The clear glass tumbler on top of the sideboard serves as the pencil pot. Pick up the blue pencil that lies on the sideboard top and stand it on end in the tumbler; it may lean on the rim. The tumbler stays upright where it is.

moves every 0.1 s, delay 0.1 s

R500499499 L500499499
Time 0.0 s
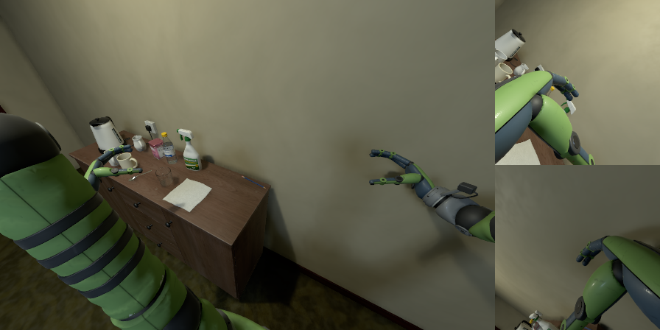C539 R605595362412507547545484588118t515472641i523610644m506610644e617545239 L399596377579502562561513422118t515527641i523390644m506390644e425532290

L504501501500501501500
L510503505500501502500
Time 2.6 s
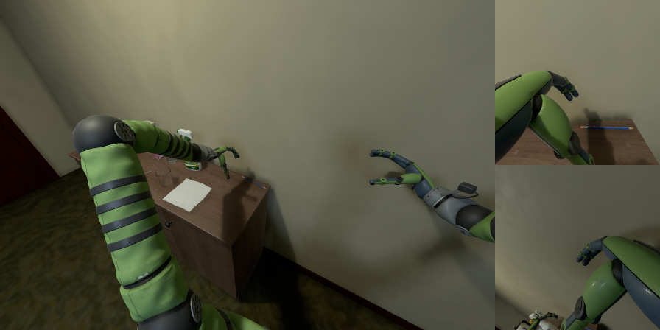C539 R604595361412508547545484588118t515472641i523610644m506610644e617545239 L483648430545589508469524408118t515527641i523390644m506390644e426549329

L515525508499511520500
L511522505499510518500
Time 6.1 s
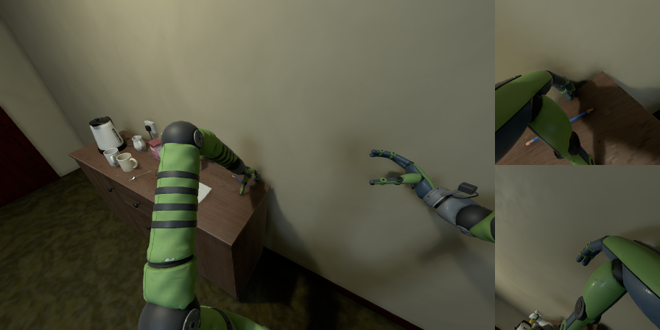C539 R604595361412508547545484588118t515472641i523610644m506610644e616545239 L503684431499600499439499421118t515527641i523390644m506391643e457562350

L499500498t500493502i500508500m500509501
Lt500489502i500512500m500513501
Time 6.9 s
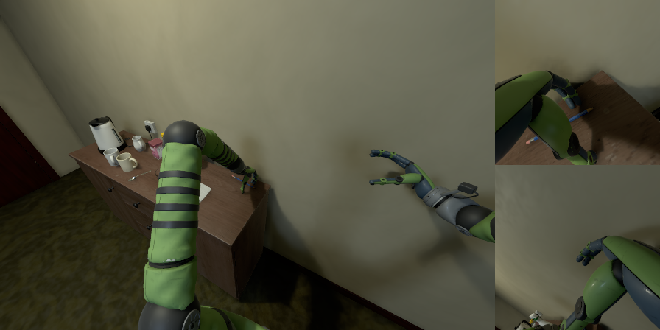C539 R604595361412508547545484588118t515472641i523610644m506610644e616545239 L502684430498600497439497421078t515508644i523415644m506414644e459561349

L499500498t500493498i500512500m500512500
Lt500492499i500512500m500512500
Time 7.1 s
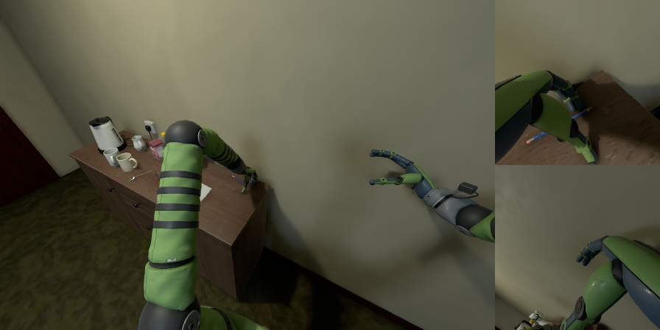C539 R604595361412508547545484588118t515472641i523610644m506610644e616545239 L502684430497600497439496421070t515507644i523422644m506422644e460561349

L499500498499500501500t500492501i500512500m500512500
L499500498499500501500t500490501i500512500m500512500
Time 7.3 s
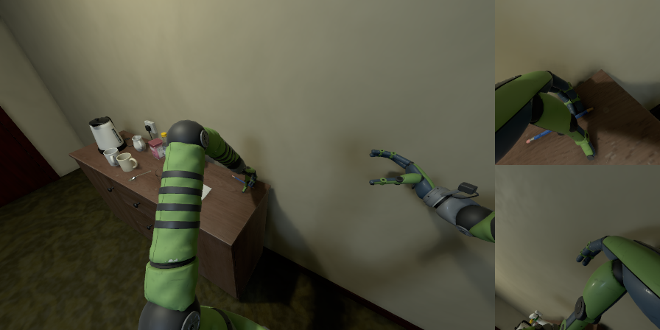C539 R604595361412508547545484588118t515472641i523610644m506610644e616545239 L502684430497600496439495421056t515501645i523430644m506430644e461561349

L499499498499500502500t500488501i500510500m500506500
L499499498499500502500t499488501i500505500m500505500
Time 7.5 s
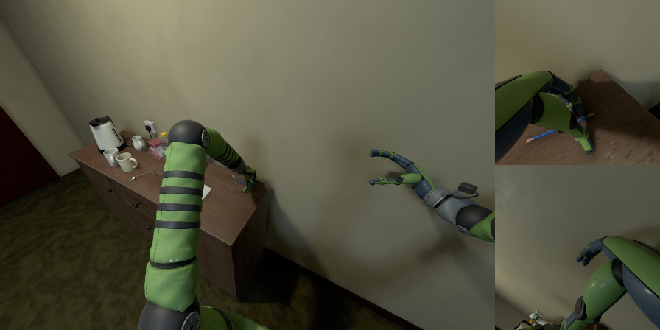C539 R604595361412508547545484588118t515472641i523610644m506610644e616545239 L502684429496600495439494421041t515494646i523438644m506438644e462561349

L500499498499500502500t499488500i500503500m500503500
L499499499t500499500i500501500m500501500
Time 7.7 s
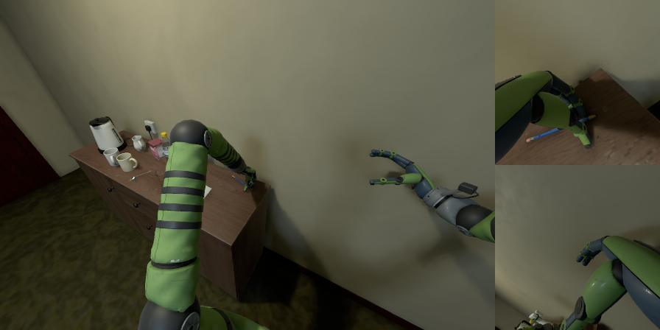C539 R604595361412508547545484588118t515472641i523610644m506610644e616545239 L502684429495600495439493421030t515486646i523441644m506440644e463561349

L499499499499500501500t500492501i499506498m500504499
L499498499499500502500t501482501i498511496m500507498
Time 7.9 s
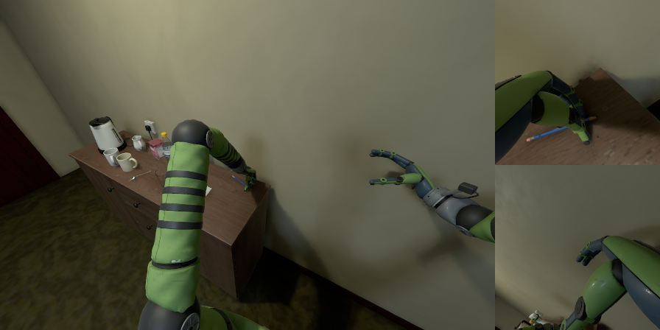C539 R604595361412508547545484588118t515472641i523610644m506610644e616545239 L502684429494600494439492421026t515483647i523442644m506441644e464561348

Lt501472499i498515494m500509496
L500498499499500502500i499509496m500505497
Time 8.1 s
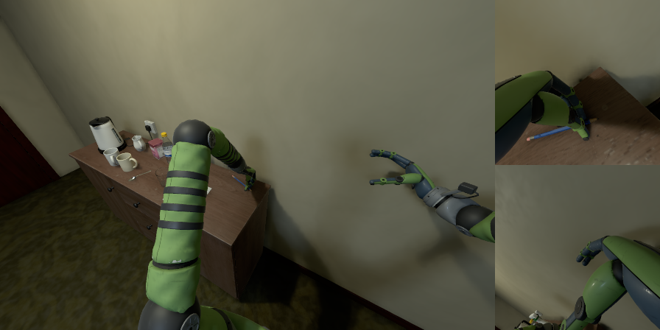C539 R604595361412508547545484588118t515472641i523610644m506610644e616545239 L501684429493600493439491421007t515470648i522450641m506446642e465560348

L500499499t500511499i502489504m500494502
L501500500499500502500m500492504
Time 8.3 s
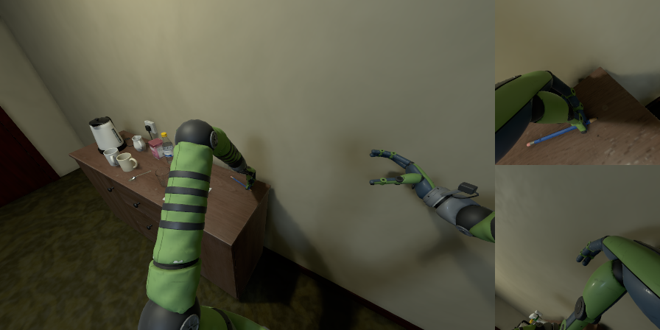C539 R604595361412508547545484588118t515472641i523610644m506610644e616545239 L501684429492599493440490421000t515464647i522452640m506448640e467560348

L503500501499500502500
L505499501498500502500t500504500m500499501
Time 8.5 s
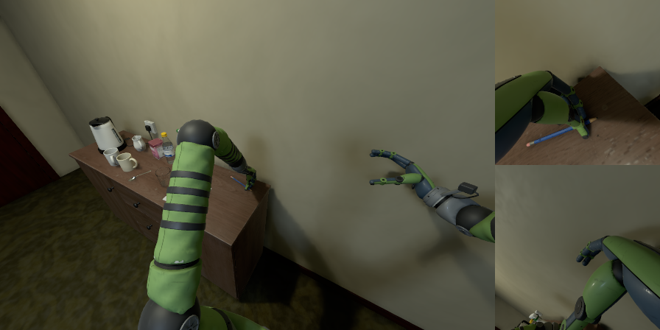C539 R604595361412508547545484588118t515472641i523610644m506610644e616545239 L501684429491599492440488421017t515475647i523443643m506441644e468560348

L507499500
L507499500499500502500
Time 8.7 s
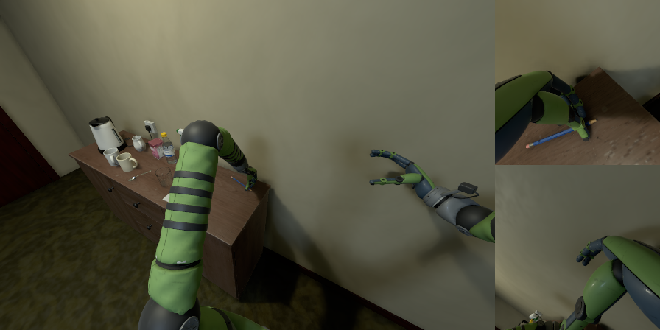C539 R604595361412508547545484588118t515472641i523610644m506610644e616545239 L502684429490599491440487421020t515477647i523442643m506441644e471561348

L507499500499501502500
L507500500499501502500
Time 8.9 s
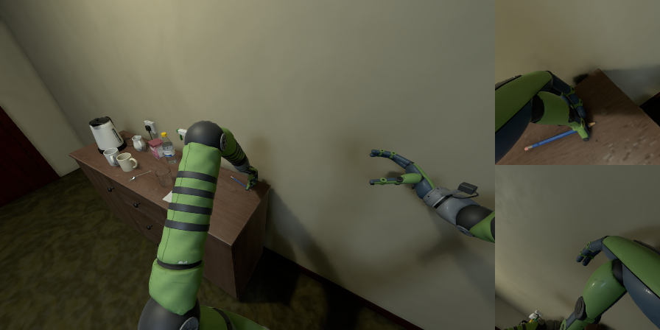C539 R604595361412508547545484588118t515472641i523610644m506610644e616545239 L504684429489599491440486421020t515477647i524442643m506441644e473561348

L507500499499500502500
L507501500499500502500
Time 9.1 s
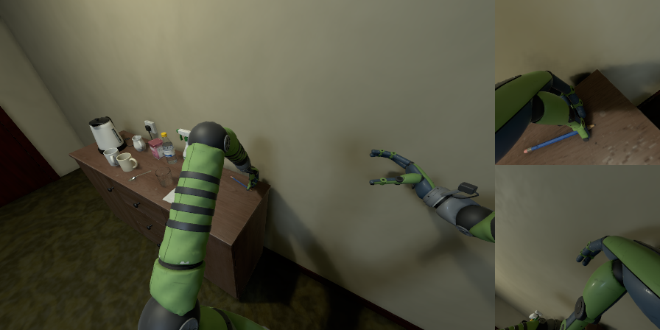C539 R604595361412508547545484588118t515472641i523610644m506610644e616545239 L505684429488599490439485422019t515477647i523442643m506441644e475561348

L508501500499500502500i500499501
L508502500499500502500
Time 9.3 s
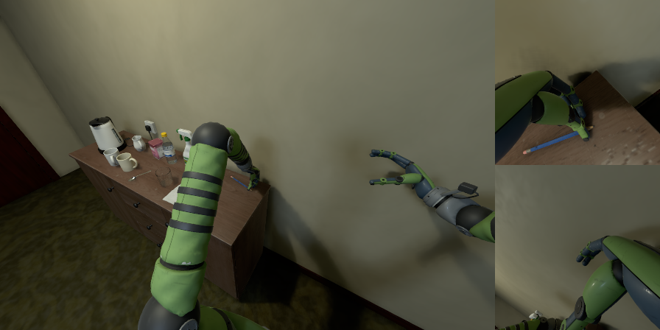C539 R604595361412508547545484588118t515472641i523610644m506610644e616545239 L506684429487599489440483422019t515477647i523443643m506442644e477562347

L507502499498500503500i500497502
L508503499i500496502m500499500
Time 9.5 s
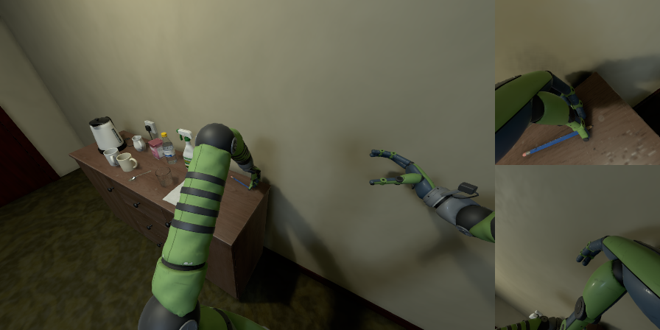C539 R604595361412508547545484588118t515472641i523610644m506610644e616545239 L507684430486598489440482422018t515477647i523445643m506442644e479563348

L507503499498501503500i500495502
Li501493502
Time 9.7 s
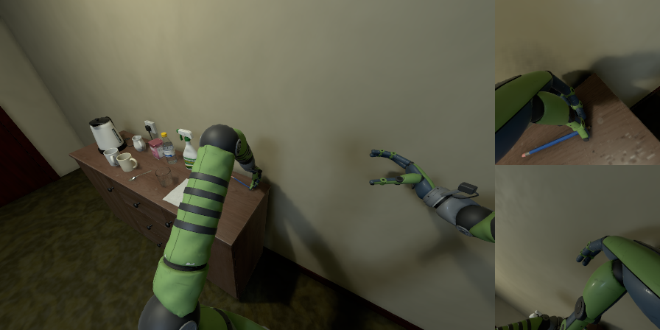C539 R604595361412507547545484588118t515472641i523610644m506610644e616545239 L508684430484598488440481422017t515477647i522446643m506443643e482563347

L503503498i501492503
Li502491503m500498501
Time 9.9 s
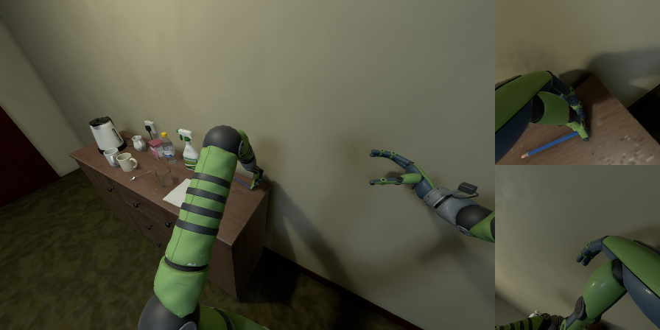C539 R604595361412507547545484588118t515472641i523610644m506610644e616545239 L509684430483598487440479423017t515477647i522446642m506443643e484564347

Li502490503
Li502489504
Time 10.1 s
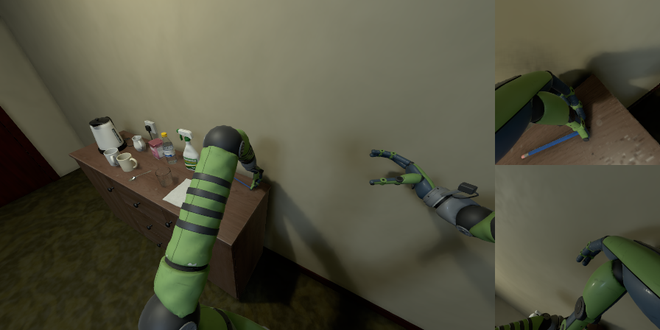C539 R604595361412507547545484588118t515472641i523610644m506610644e616545239 L509684430483598487440479423017t515477647i522446642m506443643e484564347

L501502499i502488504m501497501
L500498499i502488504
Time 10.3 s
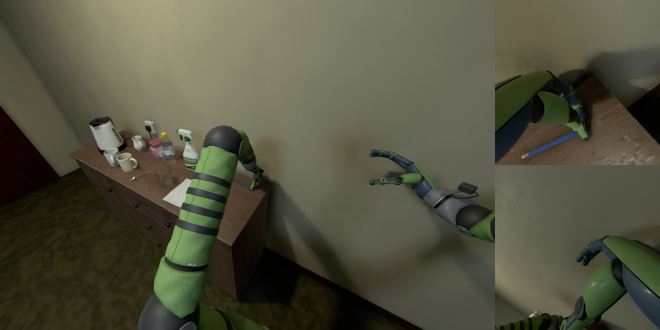C539 R604595361412507547545484588118t515472641i523610644m506610644e616545239 L509684430483598487440479423017t515477647i522446642m506443643e484564347

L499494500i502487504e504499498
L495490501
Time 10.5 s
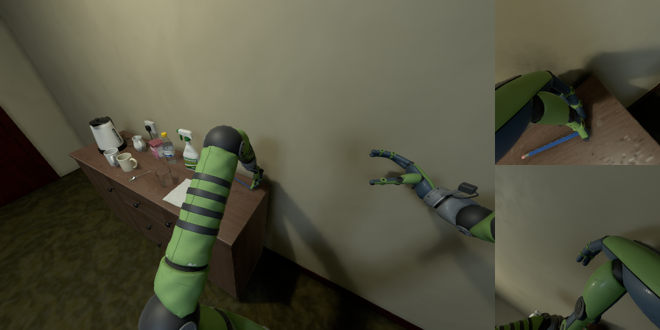C539 R604595361412507547545484588118t515472641i523610644m506610644e616545239 L509683430483598487440479423020t515477647i523443644m507440644e485564347

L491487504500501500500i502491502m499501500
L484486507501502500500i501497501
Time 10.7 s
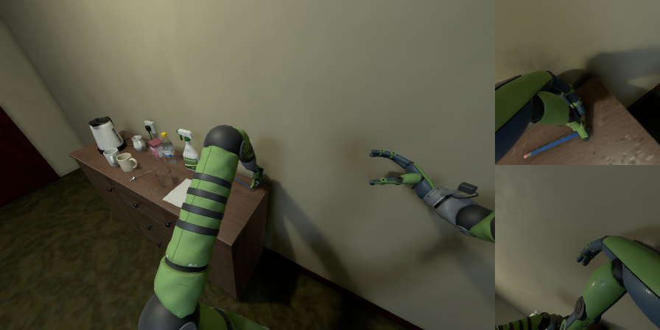C539 R604595361412507547545484588118t515472641i523610644m506610644e616545239 L509682430483598487440479423024t515477647i524434646m507440644e485563346

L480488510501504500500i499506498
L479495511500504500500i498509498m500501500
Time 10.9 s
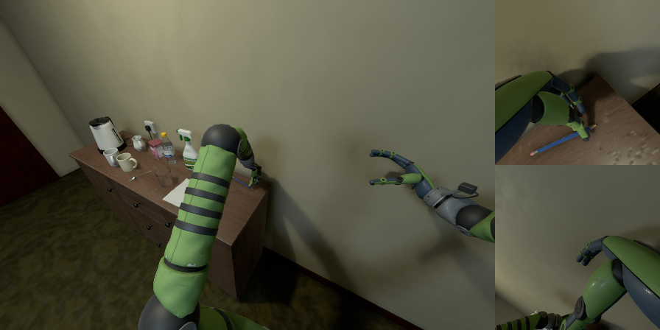C539 R604595361412507547545484588118t515472641i523610644m506610644e616545239 L506680432482598488439479424025t515477647i525433646m506441644e483562346

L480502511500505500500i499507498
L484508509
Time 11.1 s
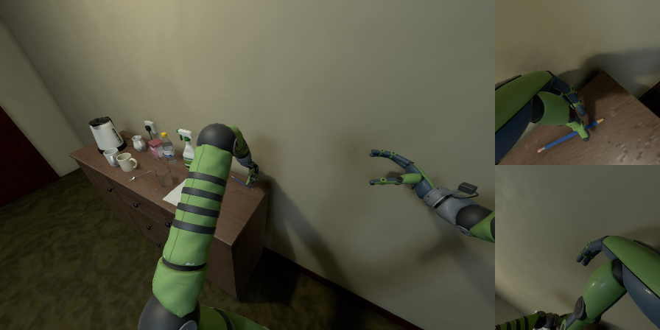C539 R604595361412507547545484588118t515472641i523610644m506610644e616545239 L502679434482598488437479425021t515477647i523440645m506441644e480563347

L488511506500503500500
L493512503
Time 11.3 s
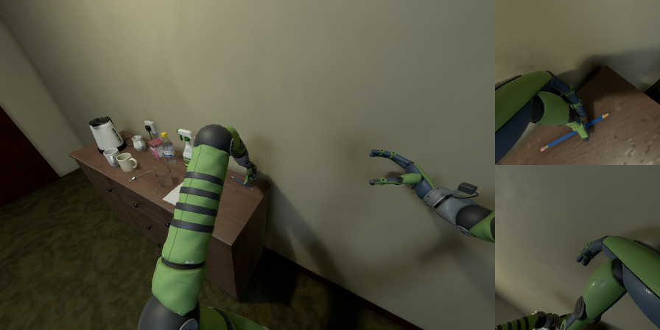C539 R604595361412508547545484588118t515472641i523610644m506610644e616545239 L499681435482598488435479427020t515477647i523441644m506442644e478564349

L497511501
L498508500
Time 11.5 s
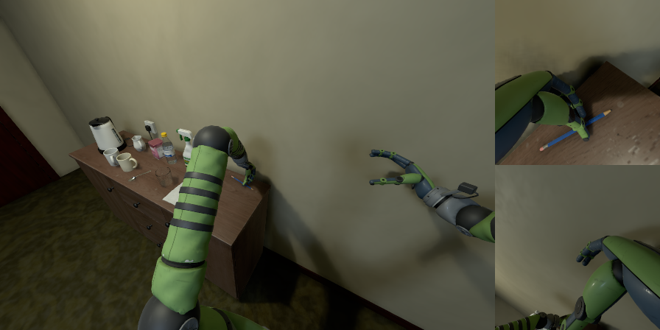C539 R604595361412508547545484588118t515472641i523610644m506610644e616545239 L499683436481598488434479428020t515477647i523441644m506442644e477566350

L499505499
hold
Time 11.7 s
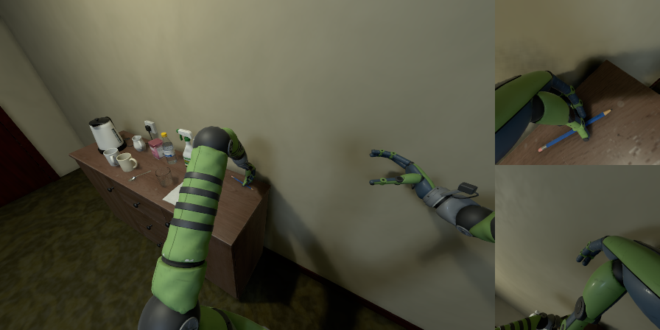C539 R604595361412507547545484588118t515472641i523610644m506610644e616545239 L499684436482598489434479428019t515477647i523443643m506442644e476567351

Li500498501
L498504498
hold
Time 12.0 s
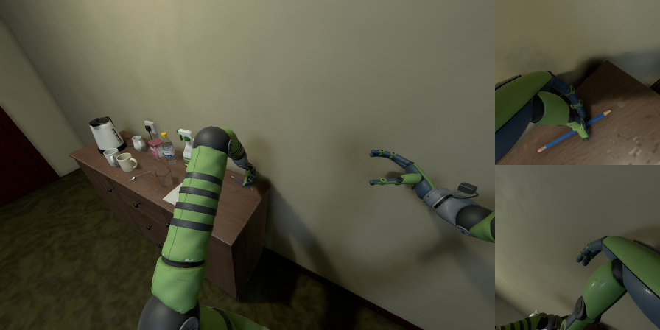C539 R604595361412507547545484588118t515472641i523610644m506610644e616545239 L499684437482598489434480427018t515477647i523444643m506442644e476567352

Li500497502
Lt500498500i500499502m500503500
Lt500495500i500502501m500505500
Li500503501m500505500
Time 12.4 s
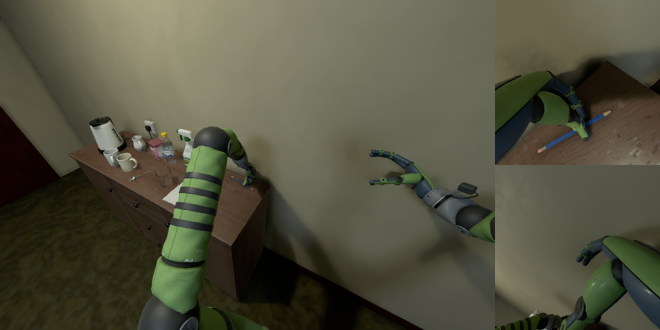C539 R604595361412507547545484588118t515472641i523610644m506610644e616545239 L499684437482598489434480427016t515476647i523445643m506444644e476567352

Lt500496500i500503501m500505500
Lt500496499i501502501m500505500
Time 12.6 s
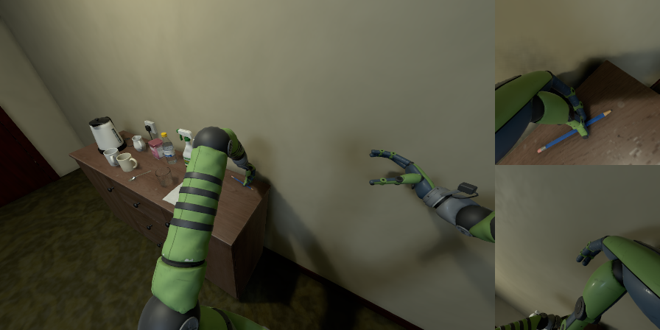C539 R604595361412507547545484588118t515472641i523610644m506610644e616545239 L499684437482598489434480427009t515472647i522448643m506447644e476567352

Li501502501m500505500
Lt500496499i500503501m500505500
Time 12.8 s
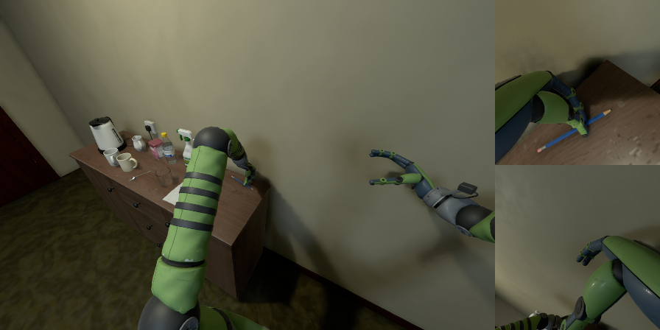C539 R604595361412507547545484588118t515472641i523610644m506610644e616545239 L499684437482598489434480427004t515470646i523451643m506451644e476567352

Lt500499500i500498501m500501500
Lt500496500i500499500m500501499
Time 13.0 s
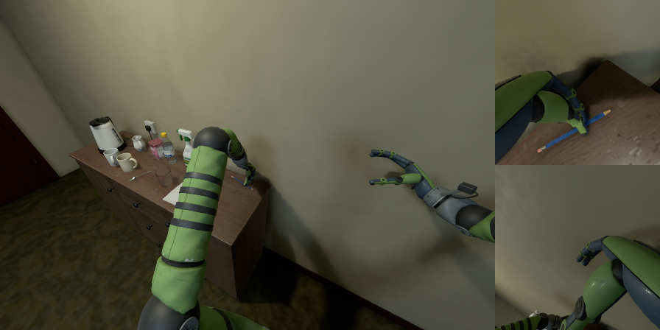C539 R604595361412507547545484588118t515472641i523610644m506610644e616545239 L499684437482598489434480427001t515469646i523452643m506452644e476567352

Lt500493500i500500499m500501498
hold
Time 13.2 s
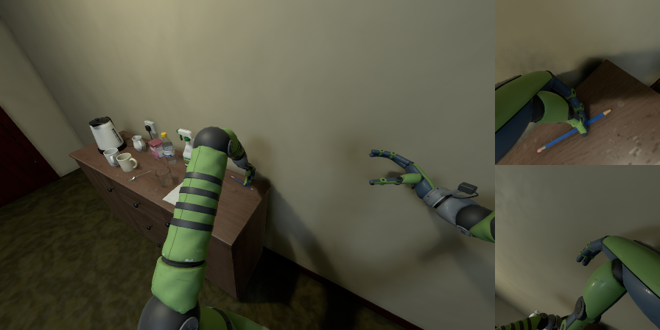C539 R604595361412507547545484588118t515472641i523610644m506610644e616545239 L499684436482598489434479428002t515469646i523452642m506452644e476567352

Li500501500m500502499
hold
